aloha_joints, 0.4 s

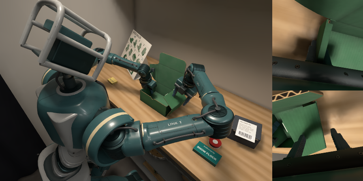R joints 102 39 -99 87 -70 78 -134, 516 -144 120, -1 27 -96, 1 -96 -27, 66. L joints 91 28 -100 94 71 -74 72, 537 98 23, 33 1 -94, 3 -100 0, 9. Torso joints 254. Base. Camera -88 -502 687, 51 62 -60, 76 -65 -3
[1.585, 0.489, -1.747, 1.649, 1.246, -1.292, 1.261, 0.09, 1.779, 0.675, -1.721, 1.511, -1.213, 1.367, -2.347, 0.60, 0.254, 0.000, 0.000, 0.000]

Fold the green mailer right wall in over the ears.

[1.577, 0.487, -1.757, 1.656, 1.216, -1.277, 1.284, 0.07, 1.766, 0.548, -1.769, 1.495, -1.298, 1.363, -2.240, 0.68, 0.253, 0.000, 0.000, 0.000]
